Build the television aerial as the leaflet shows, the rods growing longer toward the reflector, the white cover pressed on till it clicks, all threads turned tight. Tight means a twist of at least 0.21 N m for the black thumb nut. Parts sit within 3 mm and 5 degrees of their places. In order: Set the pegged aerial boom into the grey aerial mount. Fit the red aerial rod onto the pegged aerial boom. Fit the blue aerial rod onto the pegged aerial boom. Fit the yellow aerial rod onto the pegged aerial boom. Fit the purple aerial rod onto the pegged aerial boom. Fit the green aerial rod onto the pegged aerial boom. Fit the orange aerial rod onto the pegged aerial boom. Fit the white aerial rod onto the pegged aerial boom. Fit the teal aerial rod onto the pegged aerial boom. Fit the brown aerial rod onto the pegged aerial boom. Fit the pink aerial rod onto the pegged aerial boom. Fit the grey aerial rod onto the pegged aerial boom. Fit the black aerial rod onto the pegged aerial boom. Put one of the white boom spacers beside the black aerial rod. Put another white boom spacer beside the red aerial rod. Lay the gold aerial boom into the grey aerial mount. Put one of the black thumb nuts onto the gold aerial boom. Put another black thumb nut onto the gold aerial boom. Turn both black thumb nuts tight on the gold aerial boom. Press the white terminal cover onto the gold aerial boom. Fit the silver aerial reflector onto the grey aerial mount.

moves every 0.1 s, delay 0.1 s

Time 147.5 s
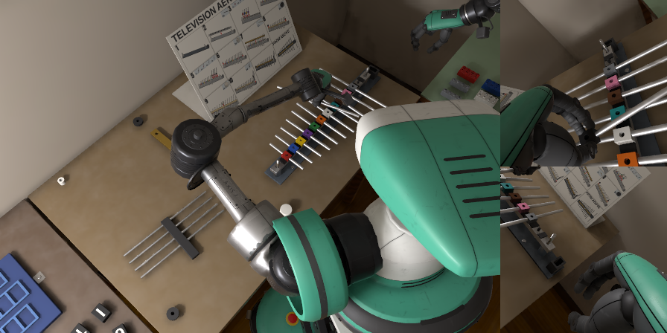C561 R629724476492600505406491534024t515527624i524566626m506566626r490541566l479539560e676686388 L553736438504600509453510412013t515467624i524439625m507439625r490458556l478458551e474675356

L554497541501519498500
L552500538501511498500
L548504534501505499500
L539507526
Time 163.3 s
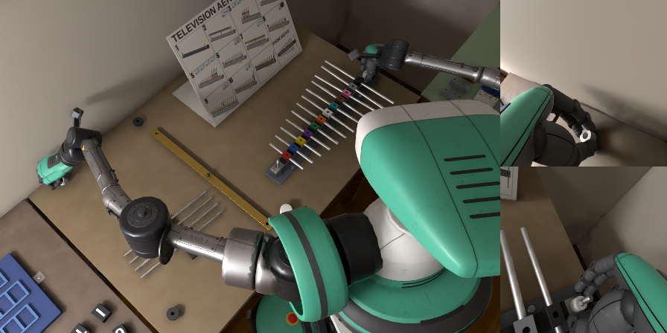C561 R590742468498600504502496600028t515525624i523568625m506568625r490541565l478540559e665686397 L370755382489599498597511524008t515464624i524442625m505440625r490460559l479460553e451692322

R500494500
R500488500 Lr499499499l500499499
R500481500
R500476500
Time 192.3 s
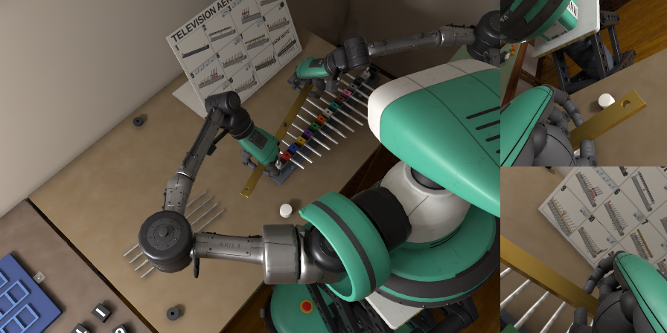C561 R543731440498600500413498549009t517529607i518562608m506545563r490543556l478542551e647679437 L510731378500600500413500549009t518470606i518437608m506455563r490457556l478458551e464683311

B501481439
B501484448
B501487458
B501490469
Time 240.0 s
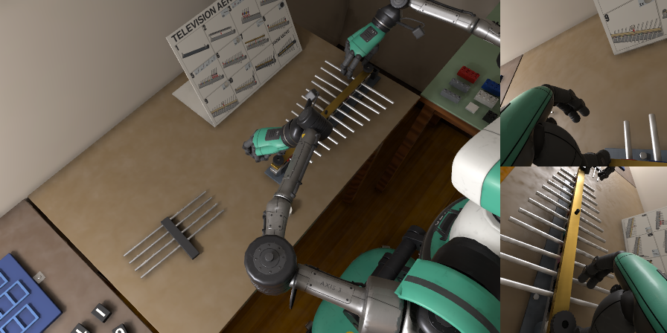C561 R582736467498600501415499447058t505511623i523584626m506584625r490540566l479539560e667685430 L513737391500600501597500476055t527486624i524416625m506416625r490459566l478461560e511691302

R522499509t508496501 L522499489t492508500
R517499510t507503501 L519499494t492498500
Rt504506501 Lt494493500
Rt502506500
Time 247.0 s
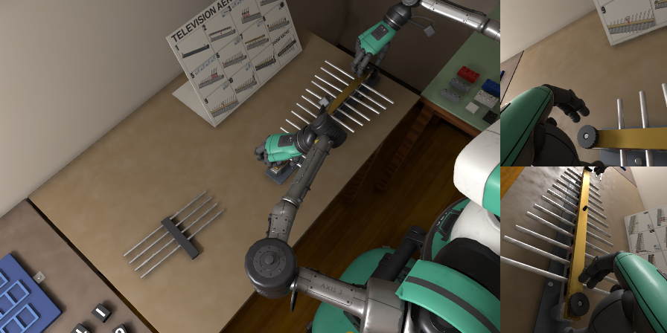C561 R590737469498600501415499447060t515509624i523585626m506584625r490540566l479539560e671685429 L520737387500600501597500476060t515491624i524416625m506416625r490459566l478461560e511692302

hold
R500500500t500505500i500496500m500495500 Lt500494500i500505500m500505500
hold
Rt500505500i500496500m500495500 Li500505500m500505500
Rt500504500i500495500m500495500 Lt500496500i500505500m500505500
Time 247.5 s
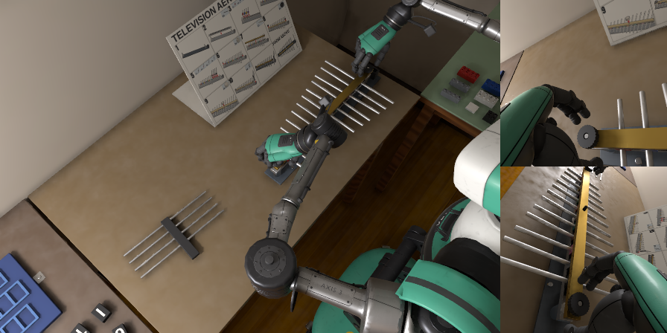C561 R590737469498600501415499447053t515513624i523581626m506580625r490540566l479539560e671685429 L520737387500600501597500476051t515486624i524420625m506420625r490459566l478461560e511692302

Rt500504500i500495500m500495500 Lt500496500i500505500m500505500
Rt500504500i500495500m500495500 Li500505500m500505500
Rt500504500i500495500m500495500 Lt500496500i500505500m500505500
Rt500503500i500494500m500495500 Lt500496500i500505500m501505500
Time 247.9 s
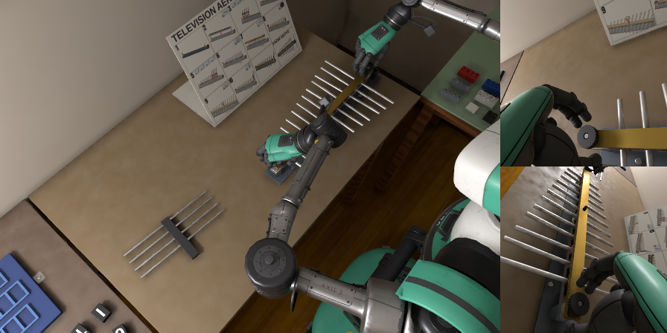C561 R590737469498600501415499447042t515517624i523576626m506574625r490540566l479539560e671685429 L520737387500600501597500476041t515482624i524426625m506426625r490459566l478461560e511692302

Rt500504500i500495500m500495500 Lt500496500i500505500m501505500
Ri500494500m500495500 Lt500496500i500505500m500505500
Rt500504500i500494500m500495500 Lt500496500i500505500m500505500
Rt500504500i500494500m500495500 Lt500496500i500505500m500505500
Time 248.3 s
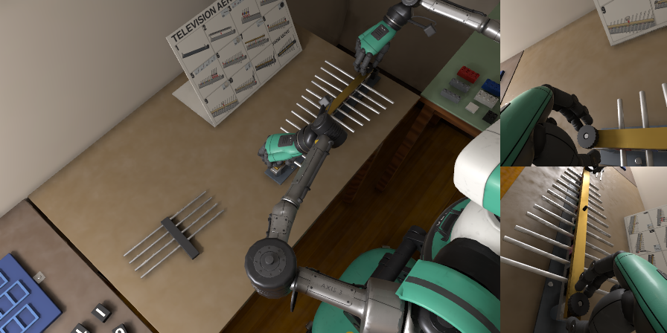C561 R590737469498600501415499447032t515521624i523569626m506568625r490540566l479539560e671685429 L520737387500600501597500476030t515478624i524432625m506432625r490459566l478461560e511692302

Ri500494500m500495500 Lt500496500i500506500m500501500
Rt499504501i500494500m500494500 Lt500496500i499500500m500499500
Rt499504500i500499499m500500499 Lt500496500
Rt500504499i500496498m500497498 Li499505499m500503499
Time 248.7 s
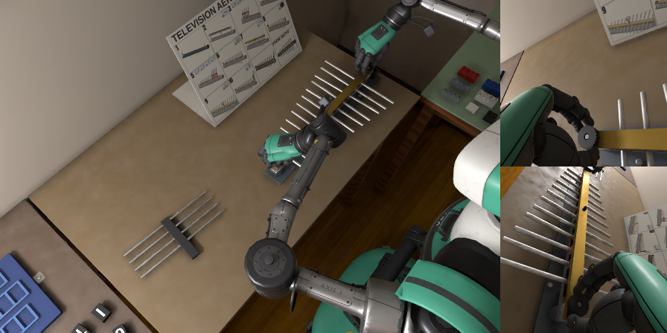C561 R589736468498600501415499447024t515524625i524563626m506563626r490540566l479539560e671685429 L520737387500600501597500476025t515474624i524434626m506433626r490459566l478461560e511692302

Rt501514496i499491497m500492496r500501498l500500498 Lt501488497i499512497m499509497r500500497l501499498
Rt502523493i498486496m499487495r500500497 Lt502479493i498516495m499513495
R501499500500504500500t503525491i497485495m499486494l501500497 L501499500500506500500t502482494i498513496m500510496r500500497l501500497
R501499500500511500500t503526491i497485495m499486494r500500497 L501499499500516500500t502483495m500508497r500500497l501500498
R501499500500517500500m500487495r500500497l501500497 L501499499500523500500i498511497l500500498
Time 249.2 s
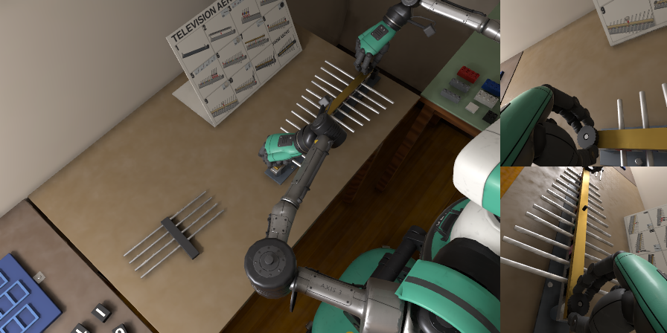C561 R589737469498600501415499448021t515527624i524563625m506563625r490540564l479539558e672685429 L520737387500600501597500475021t515472624i524436626m506436625r490459564l479460558e511692301

R500499500500519500500i498484495 L501499499500526500500t501481494i498513496m500509497r500500497l500500498
R500499500500519500500r500500497l500500498 L501499500500527500500t500478492i498515495m500510496r500500497l500500498e493496477
R501499499500519500500l500500498 L501499500500528500500t500476491i498516494m500511495l500499498
R501499499500519500500 L501499500500527500500r500499497l500499498
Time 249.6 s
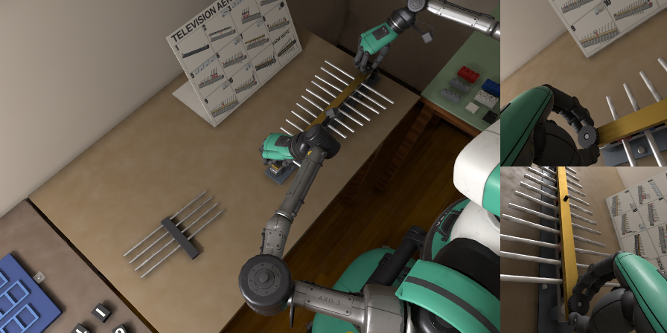C561 R589737469498600500405499468020t515527624i524562626m506562625r490540561l479539555e678684427 L520737387500600501585501447021t517472624i524436626m506436625r490459561l479460555e508691293

R501499499500519500500r500501498l500501498 L501499499501527499500i497515495l500499498
R501499499500519500500 L501499499501527499500r500499498l500499498
R501499499501519500500 L501499499501527500500t499478493i497514496m500509497r500499498
R501499499501519500500t505526491m500486494r499501499l500501499 L501499499500527500500t499476492i498516495m500511496l500499499e498496486
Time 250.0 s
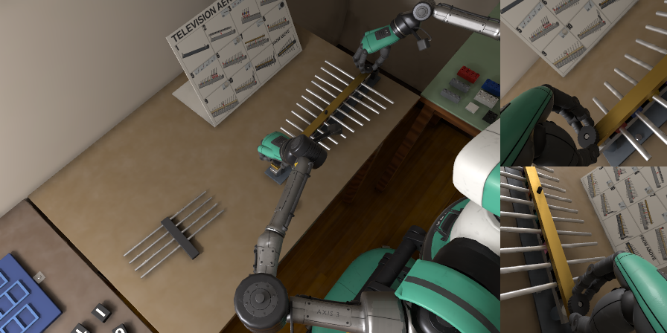C561 R589736469498600500400498497020t514527624i525561626m506563626r490541558l479540552e684684425 L520737387500600501555501416021t516472624i524436626m506436625r490459558l478459552e507691284

R501499499500519500500 L501499499500527500500r500499499
R501499499500519500500 L501499500500527500500i498517494
R501499499500519500500t506526491r500501499l500501499 L502499500500527499500t496476491m499509496
R501499499500519500500 L503499499500528499500t493475491i498517494m499507497
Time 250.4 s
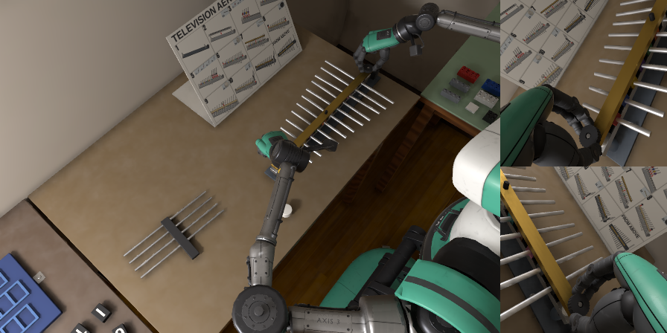C561 R589736469498600501403498524020t513527624i525561626m507563626r490541557l478541552e687683423 L519737387499600501521501402021t521472624i523435626m506438625r490458556l478458551e506690280

R501499499500519500500 L504499499500529499500
R501499499500520500500t508526491r500501499 L505500499500529499500t488476491
R501499499500520500500 L506500499500529499500
R501499498500519500500 L508500499499529499500t501477492m500506497
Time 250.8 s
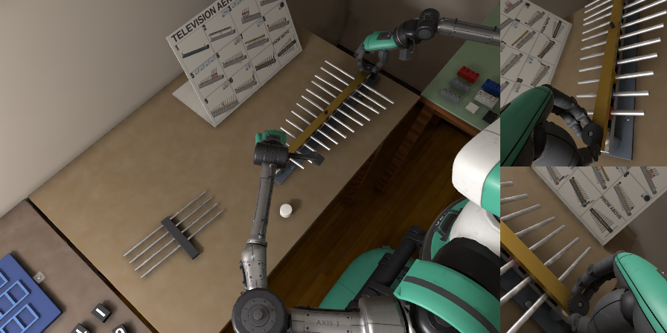C561 R589736469498600501413498549020t513527624i525561626m507563626r490542556l478542551e689683421 L518737387499600502485501401019t516470624i521432627m505441623r490458556l478458551e506691279

R501499498500519500500 L510499498498529499500t508481494i500522494m500506498e502503515
R501499498500519500500 L511499497498530498500t508484495e502503517
R501499498500519500500t509527490 L512500495498530498500t507485494i501522493m500504499
R501499498500519500500 L512500494498530498500t506485494i501523493m500504499
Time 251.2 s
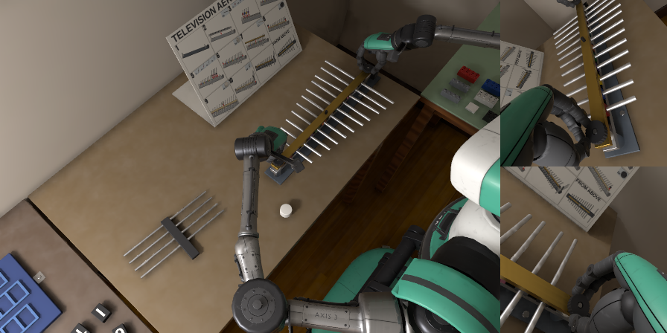C561 R589737469498600501428498570020t514526624i525560625m507562625r490543555l478542551e689683422 L517737389498600502450501413004t511460621i520433627m505448621r490458556l478458551e507692284

R501499498500520499500 L513500493497530499500t506485494
R502498497500520499500e488497507 L514500490497531499500i502522493m500505498
R502498497500520500500 L510500490497530499500t507487495m500506498
R501498497501515500500 L507501489497524499500
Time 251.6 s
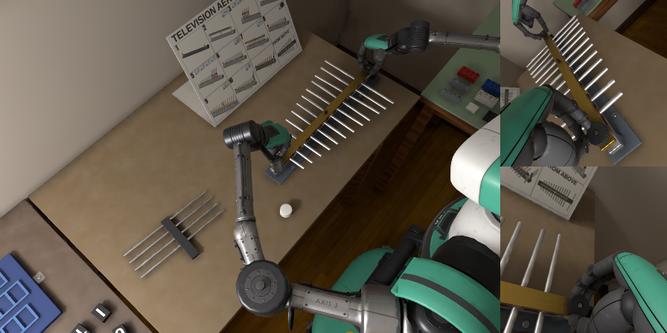C561 R589737469498600500447499585020t514525624i525560625m507561625r490543555l478542551e686683423 L518737390498600503425501434000t510456620i521438626m506447622r490458556l478458551e508694293

R500499497501508499500 L502504490497513499500t509485494i497520493m500507497
R500499497500503499500t509528490m498487494
L501504490t509483494i496521493m499508497
hold
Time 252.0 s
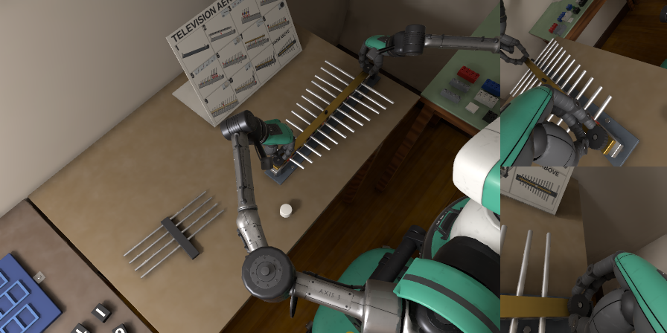C561 R590737469498600501461499592020t514526624i525560625m507562625r490543555l478542551e684683424 L520736390500600503411501455000t508458620i525438627m506447623r490458556l478458551e510694299

Rt508521494i497490496m499490496 Li496519494
Rt503507499i499496499m500497499 Lt509492497i497513495m500501498r500500502l500501501
Rt500499500i500501500m501500500 Lt507508502i499496499m501489501r500501504l501501503
Rt500499500m501501500 Lt505520503i500490499m501485501r500501506l501502507
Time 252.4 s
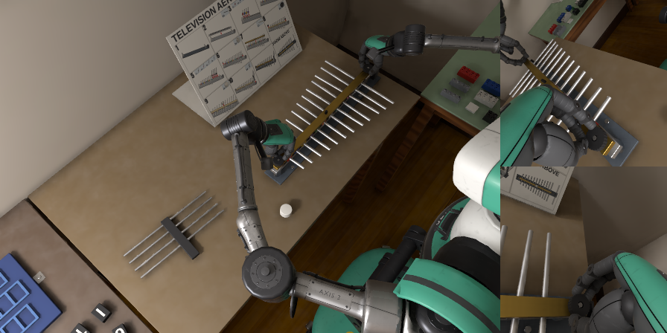C561 R589737469498600500462499592022t514525624i525561626m506563625r490543555l478542551e684683424 L520736389500600503410501456000t506458621i525439627m505447623r490458557l478459552e510694299

Rt501498500i500502500m500502500 Lt506522504i500489499m501486502r500501504l501502506
R500499498t501498500i500502500m500502500 L499504494t510525505i499491499m500489502
Rt501495500i500506499m500505499r500499502l500499501 Lt511522504i499497499r500500502l500501502
Ri500510499m500507499 Lt511513501l500500502
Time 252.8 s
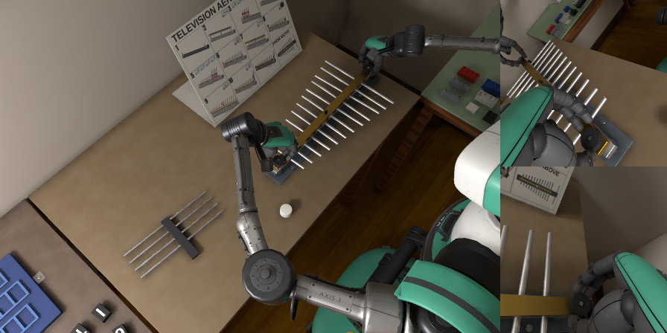C561 R589737468498600500462499592028t514523624i525565626m507567626r490543555l478542551e683683424 L520736387500600502410501456035t512479624i524427626m506430625r490459562l479461558e510694298

Rt501498500i499509499m500507499r500499505l501498505 Lt503499500m500499500r500500502
Ri499504500m500503500r500499504l501499503 Lt499494500r500500502
Rt500501500r500499507l501499506
Rm500499500 Lr500501501
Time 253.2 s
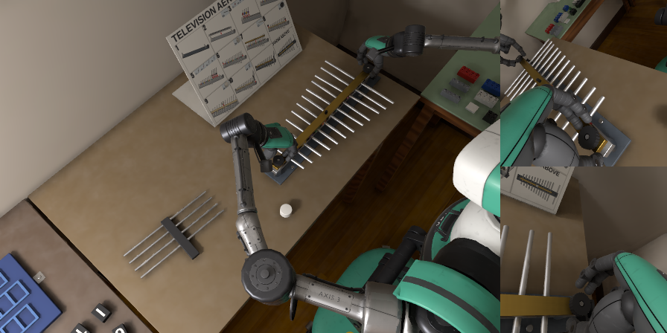C561 R589737468498600500462499592038t515520624i524573625m507574625r490541561l478540555e684683424 L520737387500600501410501456038t516481625i524428625m506428626r490459565l478461560e510694298

Ri499499500r500499504l500499504 Lr500501501
Rr500500502
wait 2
R500500500500498500500 L500500500500498500500
R500500500500491500500 L500500499500490500500
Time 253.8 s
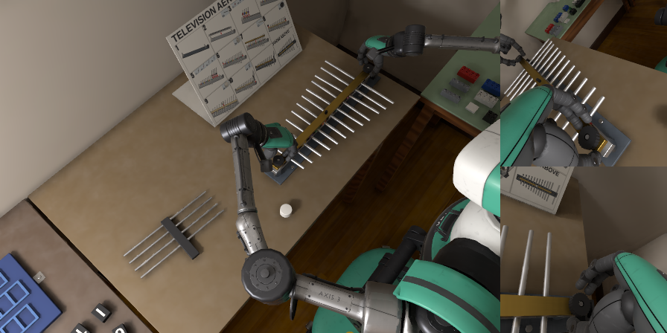C561 R589737468498600500462499592037t515521624i523572625m507573625r490540566l478539559e684683425 L520737387500600501410500456037t515479625i524428625m506428626r490460566l479461560e510694298

R501500500500484500500 L500500499500479500500e493498479
R501499499500479500500 L501500499500469500500
R501499500500479500500 L501499499500464500500
R500499500500486501500 L501499499501466500500
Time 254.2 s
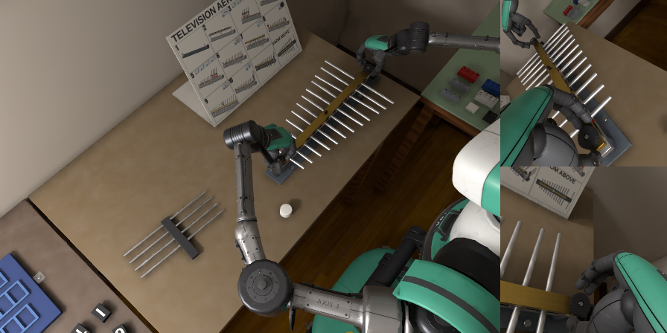C561 R590737468499600500445499584037t515521624i523572625m507573625r490540566l478539559e686683423 L520737387500600500424500434036t515479625i524428625m506428626r490460566l479461560e508694291

L500499500501472500500
L500500500500483500500
hold
hold
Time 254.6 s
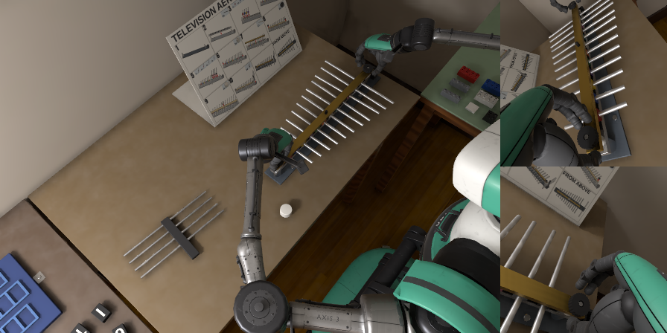C561 R590736468498600500435498576037t515521624i523572625m507573625r490540566l478539559e688683422 L520737387500600501454501411036t515479625i524428625m506428626r490460566l479461560e506693283

hold
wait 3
L499500500
hold
hold
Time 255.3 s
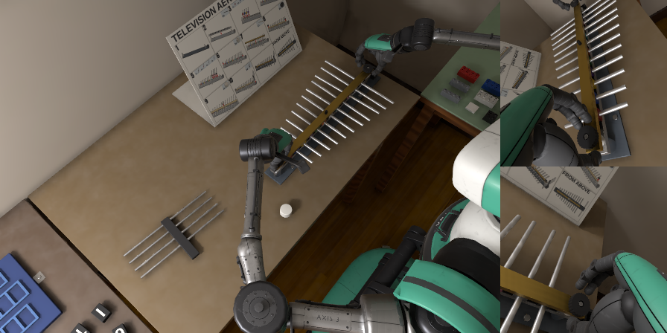C561 R590736468498600500435498576037t515521624i523572625m507573625r490540566l478539559e688683422 L520737387500600501456501410036t515479625i524428625m506428626r490460566l479461560e506693283

hold
Rt500504500i500496500m500495500 Lt500494500i500505500m500506500
hold
Ri500496500 Lt500494500i500505500m500506500
Rt500503500i500496500m500495500 Lt499495500i500505500m500506500
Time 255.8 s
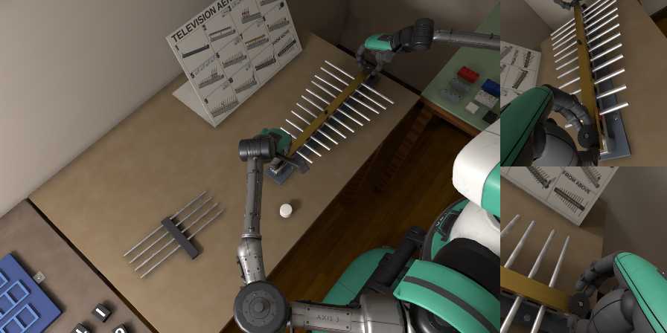C561 R590736468498600500435498576029t515524624i523569625m507569625r490540566l478539559e688683422 L520737387500600501456501410027t516474625i524432625m506433626r490460566l479461560e506693283

Ri500496500 Lt499495500i500505500m500501500
Rt500503500i500496500m500495500 Lt500499499i500501500m500502499
Rt500498500i500496500m500501500 Lt501489497i499504499m500506497r500500499l500500499
Rt500499500i500501500m500499500 Lt502480493i499509497m500511495r500500497l501500497
Rt501510498i500497499m499495498r500500499l501500499
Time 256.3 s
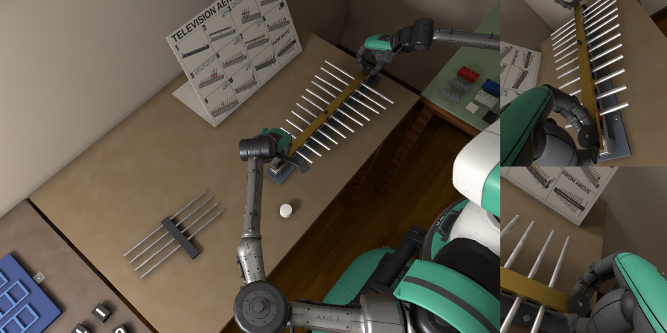C561 R589736468498600500435498576025t515525624i524565625m507566626r490540566l478539559e688683422 L520737387500600501456501410024t515473625i524434626m506434626r490460566l479461560e506693283

Rt502520495i499492497m499490496r500500497l501500497 Lt501481494i499509497r500500497
Lt501480494i498510497m500511496r500500497l501500497
Ri499492497m500490496r500500497 Lt501478493i498511497m500512496
R501499500500506500500t501517495i499492498r500500497l501501497 L501499499500505500500t501475491i498512496m499513495r500500497
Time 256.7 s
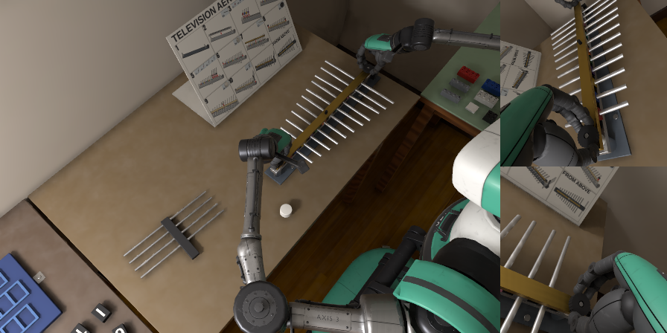C561 R589737468498600500435498576022t515527624i524564625m506565625r490540563l479539557e688683422 L519737387500600501456501410022t516471624i524435625m506435625r490460562l479461556e506693283

R501500500500516499500 L501499499500513500500t501474491i498513496m499514495r500500497l500500498e501499507
R500500499500524499500r500500497 L501499500500519500500l500500498
R500500499500527500500r500500497l500500498 L500499500500522500500r499499498
R501500499500528500500 L501499499500523500500l500499498
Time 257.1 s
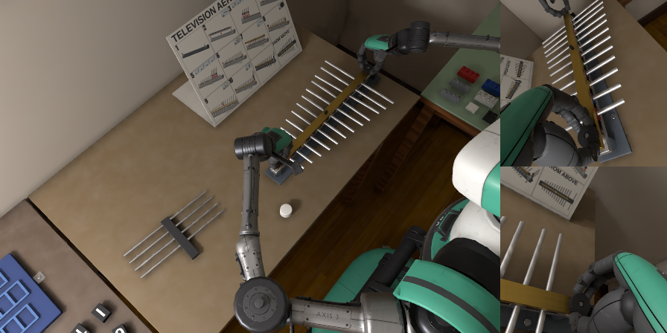C561 R589737468499600500451499587021t513528624i524563625m506565625r490540560l479540554e686683424 L519737387500600501443501418021t518471624i524434625m505436625r491460559l479461553e507693285

R501499500500528500500t507520494i498492497m499487495r500501497l500500498 L501499499500523500500
R501499500500528499500t509522493i498491497m499486494l500501499 L501499499500522500500t497474490r500499499
R502499500500528499500t511524492i498490497m499485494l500501499e477497509 L501499499500522500500
R502499500500528499500t512524492r499501499 L501499499500523500500t494475490i498514495m501511495r500499499l500499499
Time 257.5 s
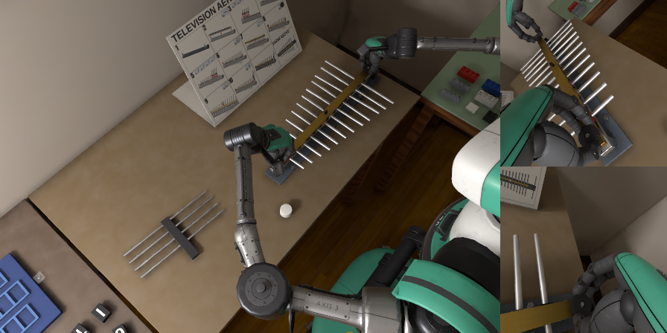C561 R589737468498600500487500599020t509528623i524561624m507566625r490541557l479540552e679684427 L519737387500600501421501439020t521470624i524434625m505437625r490459557l479460552e508694292

R502499500500529500500t513524492i497491497m499484494l500501499 L502499498500523500500
R502500499500529500500t514524492r499502499 L502499498499523500500t491476491i498516495r500499499
R502500499500529500500 L502499498499523501500
R502500499500529499500t517525491 L502499498499523501500t489476490i498515495r500498499l500499500e509493523
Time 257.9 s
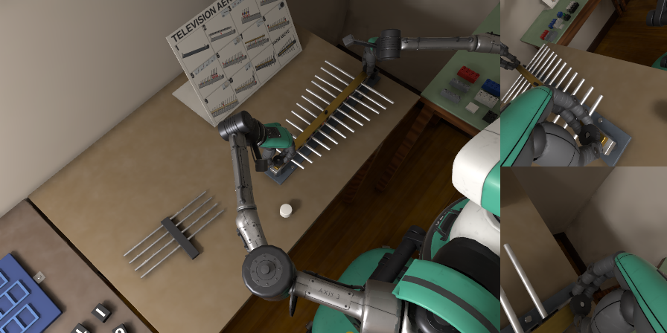C561 R589737468498600500525500597020t507529623i525561624m507566625r490542556l478541551e669683430 L519737388501600501406501466019t522470624i523434625m505438625r490458556l478459551e511694301

R502500499499529499500 L501499498500523501500
R501499498499528500500 L501499498500523500500
R500499499500528500500t518526491i497489496m498484493e476499502 L501499498499523500500t488475490m501509496
R499499500500528500500t518525491i497487495m498487494 L501499498499523501500
